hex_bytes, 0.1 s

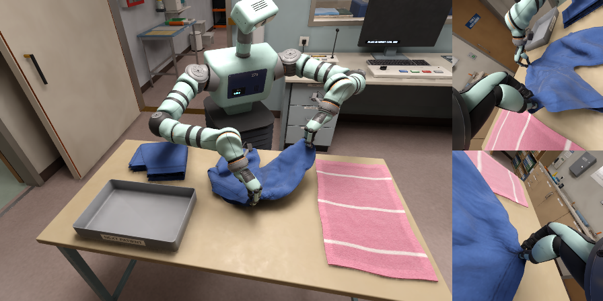R 57 594 521, 3 100 -4, 55 -6 -83, 0, tips 11 32 105, 18 43 105, 3 41 106. L 262 499 683, -4 100 -4, 73 5 68, 0, tips 13 -31 105, 18 -43 106, 3 -42 106. Base. Camera 653, -3 60 80, 100 5 0

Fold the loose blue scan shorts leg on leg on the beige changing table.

8248367317CD8097B0FFF80080080080080080080080080081C8327458018007BCFF8800800800800800800800800800800800800
